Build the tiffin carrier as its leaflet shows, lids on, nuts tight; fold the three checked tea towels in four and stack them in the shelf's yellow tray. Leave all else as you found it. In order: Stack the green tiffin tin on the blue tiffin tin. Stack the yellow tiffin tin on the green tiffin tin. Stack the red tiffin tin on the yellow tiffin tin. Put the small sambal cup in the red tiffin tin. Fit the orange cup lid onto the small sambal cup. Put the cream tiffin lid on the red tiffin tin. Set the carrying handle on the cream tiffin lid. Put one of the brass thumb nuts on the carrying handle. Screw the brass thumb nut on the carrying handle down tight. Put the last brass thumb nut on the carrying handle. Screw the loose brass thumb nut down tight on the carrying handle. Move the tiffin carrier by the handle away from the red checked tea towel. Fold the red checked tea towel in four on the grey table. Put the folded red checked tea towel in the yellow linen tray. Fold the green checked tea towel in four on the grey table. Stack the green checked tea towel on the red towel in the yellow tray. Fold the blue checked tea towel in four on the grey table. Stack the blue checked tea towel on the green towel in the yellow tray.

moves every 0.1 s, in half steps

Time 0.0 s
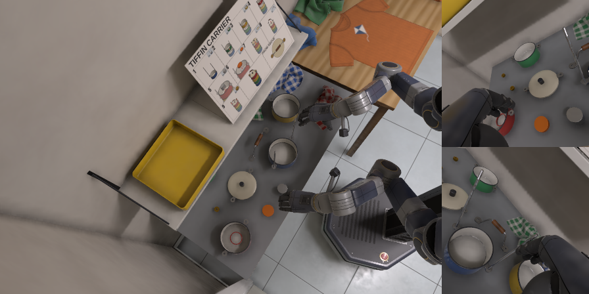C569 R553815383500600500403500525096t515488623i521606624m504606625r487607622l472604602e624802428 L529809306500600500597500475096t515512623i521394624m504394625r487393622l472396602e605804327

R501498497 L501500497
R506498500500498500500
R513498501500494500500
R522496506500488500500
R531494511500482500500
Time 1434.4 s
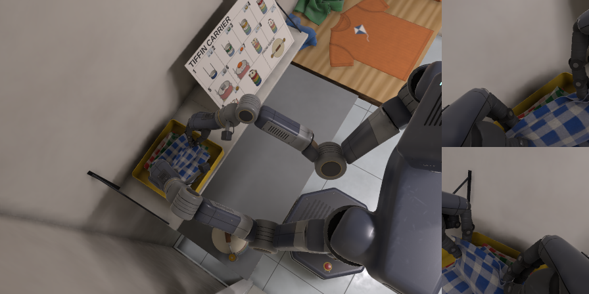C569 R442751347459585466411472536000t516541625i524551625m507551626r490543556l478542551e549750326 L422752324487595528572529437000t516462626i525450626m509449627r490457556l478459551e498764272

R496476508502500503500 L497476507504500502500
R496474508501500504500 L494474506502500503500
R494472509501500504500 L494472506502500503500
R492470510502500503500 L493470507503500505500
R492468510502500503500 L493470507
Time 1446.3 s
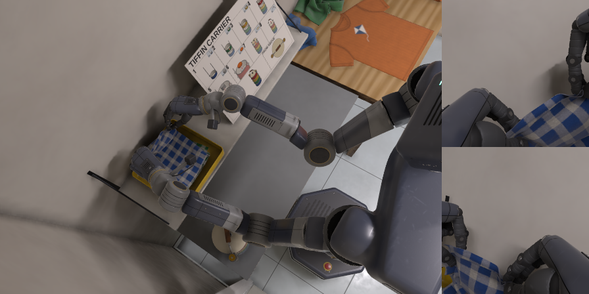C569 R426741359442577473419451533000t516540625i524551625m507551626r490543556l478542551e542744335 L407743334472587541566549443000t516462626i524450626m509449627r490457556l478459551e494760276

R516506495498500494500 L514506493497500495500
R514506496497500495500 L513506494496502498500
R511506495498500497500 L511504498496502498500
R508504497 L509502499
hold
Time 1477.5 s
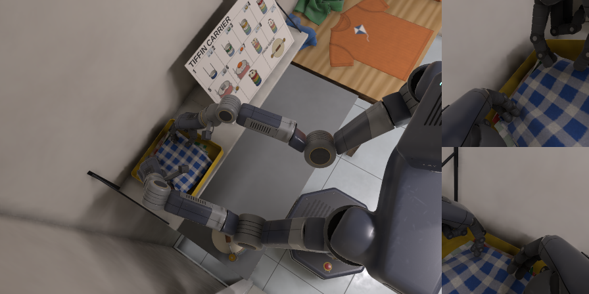C569 R429761352465587467410478537026t514526624i524567625m506568625r490541566l479539559e542743334 L410769327499600509555508417064t515493624i524414625m506414625r490460566l478461560e488753274

Lt500503500i500498500m499496500
L502498503500498500500
L501498502499498498500t500503500i500498500m500496500
L501500502499498498500t500503500i500498500
L501500502500496500500t500503500i500498500m500496500
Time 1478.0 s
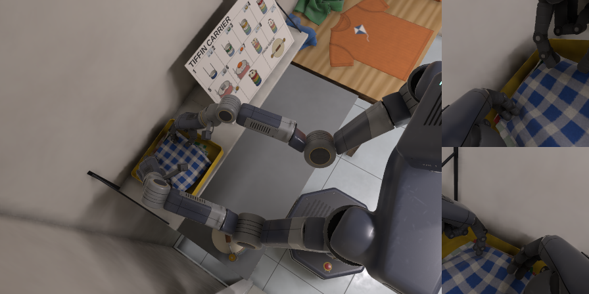C569 R429761352465587467410478537026t514526624i524567625m506568625r490541566l479539559e542743333 L409769328499600509557508418070t515496624i524412625m506410625r490460566l478461560e487753275

L501498502
L501498502500498500500t501503500i500498500m500496500
Lt501503500
L501500502498498501500
Lm500499500
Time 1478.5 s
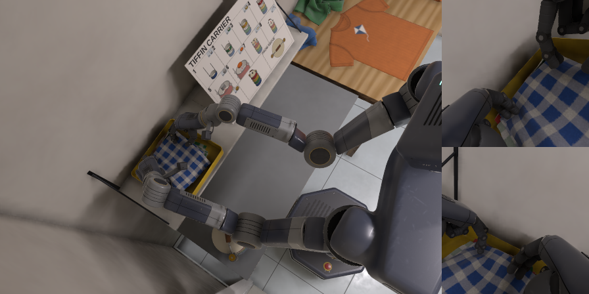C569 R429761352465587467410478537026t514526624i524567625m506568625r490541566l479539559e542743333 L409769328499600508559507420075t515498624i524410625m506407625r490460566l478461560e487753275

L504498502
hold
Lt500500501m500500501
Lm500501501
L504496499t500499500
L503492498t500495500i500503500m500502500r500500499
L503490498t500487500i499507500m500506499r500500497l501499498
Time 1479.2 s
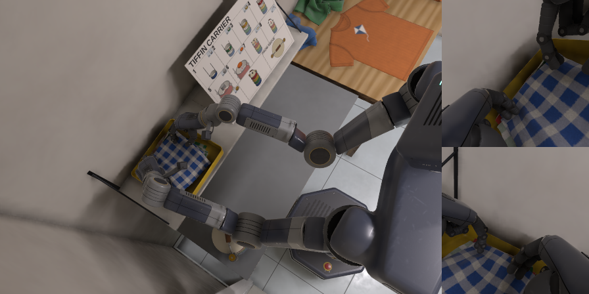C569 R429761352465587467410478537026t514526624i524567625m506568625r490541566l479539559e542743333 L409768328499600508559507420071t515496625i524412625m506409626r490459566l478461560e487753275

L503486498t501480499i499510500m500510498
L505482497t501485499i499508500r500500497l501499497
L507478496i500507500m500507500r500500497
L508474495t499510500i501496500m500498501r500500502l500500502
L508474495t499518500i501488500m500491501r500500502l500501503
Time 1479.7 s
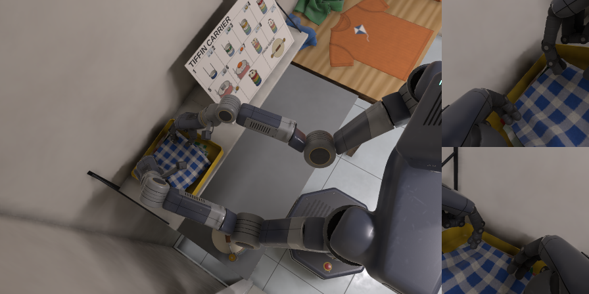C569 R429761352465587467410478537026t514526624i524567625m506568625r490541566l479539559e542743333 L409763326498600508559508420051t516484624i524419626m506418625r490460563l479460558e486751275

L510474493
L513474491502498499500t500503500i500499500m500499500r500500502
L516472492503496501500t500503500i500498500m500498500
L522474490504496502500t500503500i500498500m500498500
L528476489506494501500m500496500
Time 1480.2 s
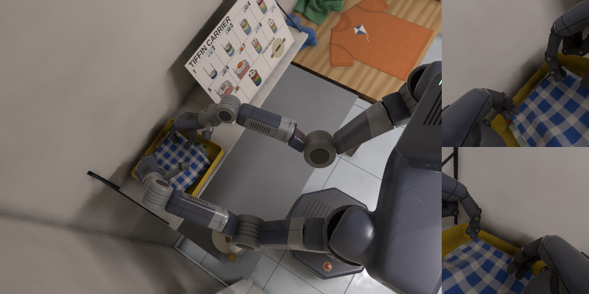C569 R429761352465587467410478537026t514526624i524567625m506568625r490541566l479539559e542743333 L413757324497599511561510422072t515497624i524410626m506410625r490460566l479461560e487752273

L532478486506494501500i500498500
L532478486507492503500
L533478485508492502500t500501500i500499500m500499500
L534478487508492502500t500501500i500499500m500499500
L534478487507492503500t500502500m500498500
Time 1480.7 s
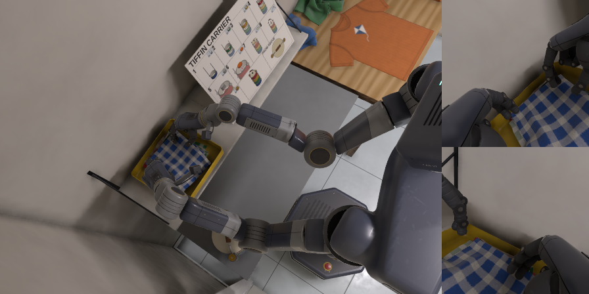C569 R429761352465587467410478537026t514526624i524567625m506568625r490541566l479539559e542743333 L421751320494598518567517427076t515499624i524408626m506408625r490460566l479461560e491758271

L534480487507492503500t500501500i500499500
L534480487507492503500t500501500i500499500e514514488
L533480488507492503500
L532480486508492502500t500501500i500499500m500499500
L530480487507492500500
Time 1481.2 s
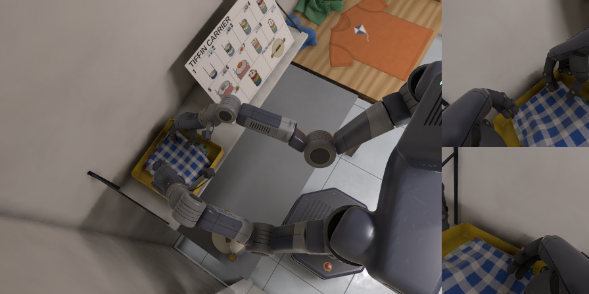C569 R429761352465587467410478537026t514526624i524567625m506568625r490541566l479539559e542743334 L429746316490597524572524435079t515500624i524407626m506406625r490460566l479461560e496762269

L527482490506494501500i500499500
L522486493504496502500
L518490495503496501500
hold
hold
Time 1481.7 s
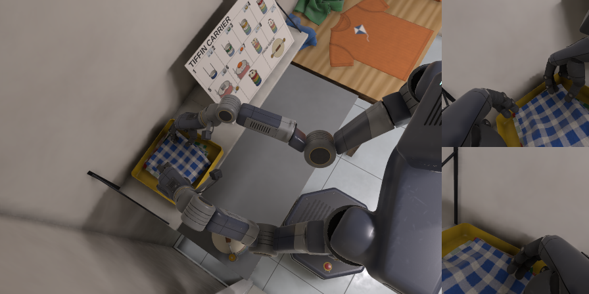C569 R429761352465587467410478537026t514526624i524567625m506568625r490541566l479539559e542743334 L433743315489596526574526438080t515500624i524406626m506406625r490460566l479461560e498764269

hold
R506494501 L507498500
R508490502 L509496499t500502500i500498500m500498500
R510486501501500502500 L511496498501500502500
R514484500t501497500i500503500m500503500 L512496497t500504500i500496500m500496500
R516482499501500502500 L515496497
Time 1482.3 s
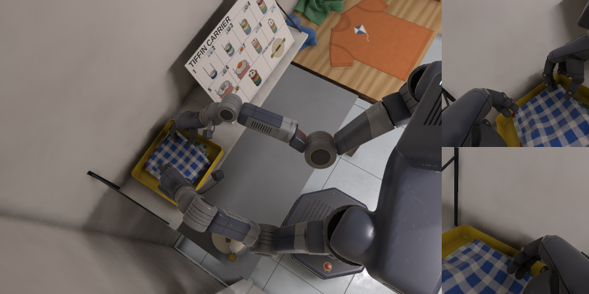C569 R431759352464587467410477537027t515526624i524567625m506568625r490541566l479539559e543743333 L434743314488596527574527438084t515503624i524404626m506404625r490460566l479461560e498765269

R517478501t500496500i500504500m500503500e501496490 L515496497501500502500t500503500i500497500m500496500
R518474502501500502500t500496500i500504500m500503500e501494490 L517496496t500502500i500498500
R518470502501500504500t500496500i500504500m500504500e502498492 L518494495501500502500t500504500i499496500m500496500
R520470501t500496500i500504500m500505500 L521494496
R523470502501500502500t500497500i500503500 L521494496501500502500t500503500i500497500m500497500
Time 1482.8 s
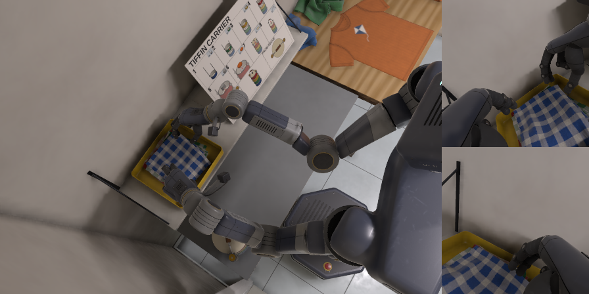C569 R435752352462587468411475537039t515520624i524574625m506574625r490541566l479539559e544743330 L438742313487595528574528438096t515509624i524398625m506398625r490460566l479461560e500766268

R526470500502500503500t500495500i500505500m500504500 L521494496t500502500m500497500
R529472500 L524494496501500502500t500503499i500497499m500496500
R534474501501502502500t500494500i500505500m500505500 L527494494502500503500
R540476500504502502500t500497500i500503500m500503500 L530494495
R548480500504502502500t500495500i500505500m500505500 L533494495501500502500
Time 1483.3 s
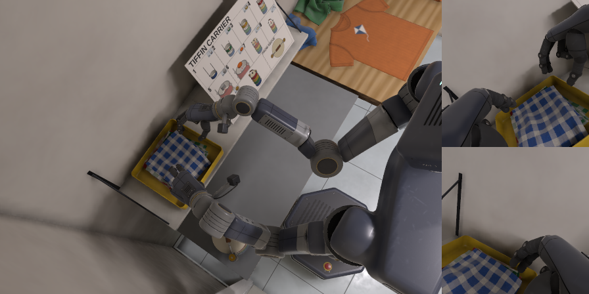C569 R442745352460587470412472537052t515514624i524580625m507580626r490541566l479539559e547746326 L444741311485594529573531439096t514512623i524394624m507394625r490460566l479461560e503768268

R550482500504504502500t500497500i500503500 L534494494502500503500
R552484499503504501500t500494500i500506500m500506500 L534494494504500502500
R552484499503504501500t500497500i500503500m500503500 L536494496504500502500
R552486499504504502500t500494500i500506500m500506500e522514483 L536492496502500503500
R552486499506504501500t500497500i500503500m500503500 L534494494502500503500
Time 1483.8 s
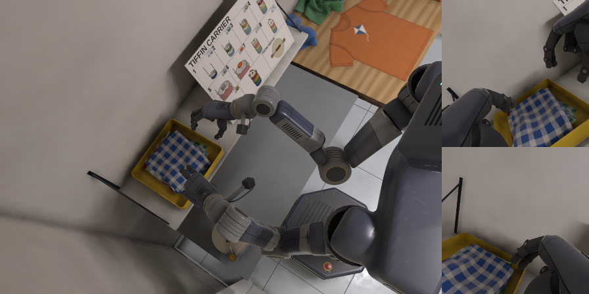C569 R456740352457587475414468540064t515508624i524586625m507586626r490541566l479539559e553751322 L452739310482593532572534440096t514512623i524394624m507394625r490460566l479461560e507771267

R553486501506504501500t500494500i500506500m500506500 L534494494502500503500
R554486498504504502500t500496500i500503500m500503500 L534494494502500503500
R552488499504504502500t500494500i500506500m500506500 L531494496502502503500
R550490500504504499500i500503500m500503500 L529496497502502503500
R549494499504504499500t500494500i500505500m500506500 L525498498
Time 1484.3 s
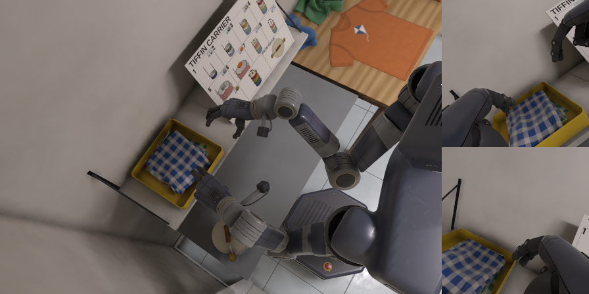C569 R469737352455587481416465542079t515500624i524594626m507594626r490541566l479539559e560756319 L460738308479592534571538440096t514512623i524394624m506394625r490460566l479461560e511774267

R548498500506504501500 L522498497501500502500
R547500498507504503500t500495500i500506500m500506500 L521498498502500503500
R547500498507504503500t500496500e529518493 L521498498
R548500500506504501500t501495500i500505500m500505500 L521498498501500502500
R545500499506504501500i500503500m500504500 L521500498501500502500
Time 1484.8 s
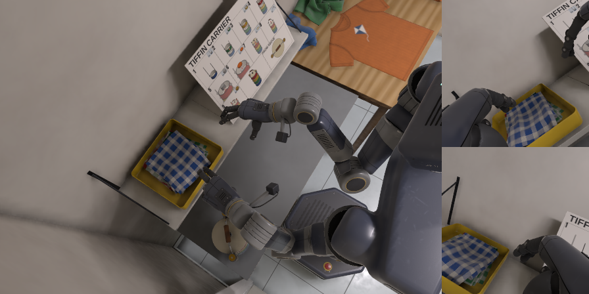C569 R482737351452587488418461543094t515492624i524601625m507601626r490541566l479539559e568762317 L465738308477591535570540441096t514512623i524394624m507394625r490460566l479461560e515775266

R543502500506504501500t500496499i500504499m500505500 L519500500502500503500
R542502499506504501500t500497499 L516498499
R539500498506502501500 L516498499501500502500
R536500500504502499500 L516498499503500501500
R533502500504504499500 L515498497
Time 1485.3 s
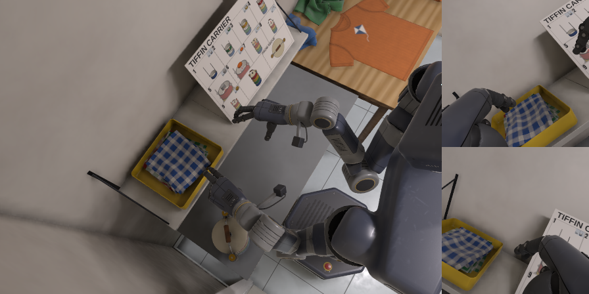C569 R492738351451587494420458543096t515488623i524605624m507606626r490541566l479539559e575767319 L469738307476590537569543442096t514512623i524394624m506394625r490460566l479461560e518777266

R529500500 L513498498501500502500
R524500501503502501500 L512500500
R522500500503502501500 L510500501501500502500
R519500500 L508498502
R514500500501500502500 L508498502
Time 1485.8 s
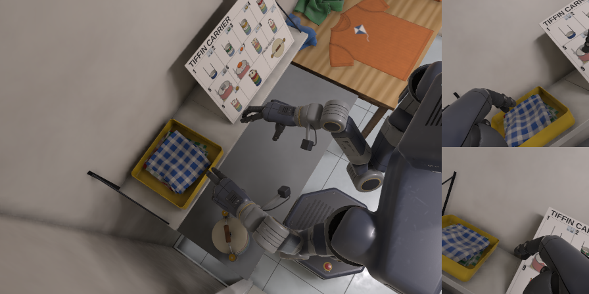C569 R498738351451587497421457544096t515488623i524605624m507606626r490541566l479539559e580770320 L471738307475589538569544443096t514512623i524394624m506394625r490460566l479461560e520778266

hold
hold
hold
hold
hold
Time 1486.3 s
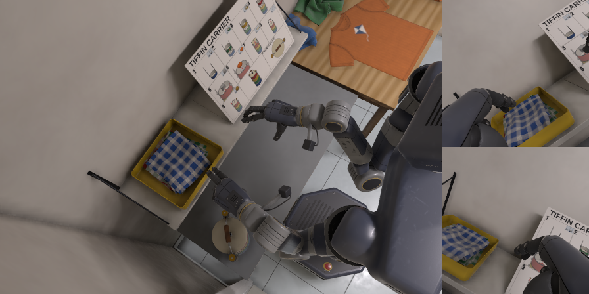C569 R498738351450587498422456544096t515488623i524605624m507606626r490541566l479539559e581770320 L471738307475589538569544442096t514512623i524394624m506394625r490460566l479461560e520778266

L504498499
hold
hold
hold
hold
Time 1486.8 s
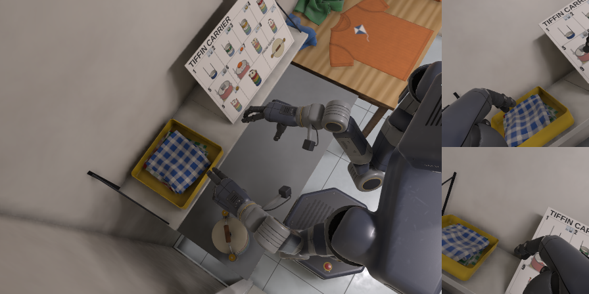C569 R498738351450587498422456544096t515488623i524605624m507606626r490541566l479539559e581770320 L471738307475589538569544442096t514512623i524394624m506394625r490460566l479461560e520778266

done
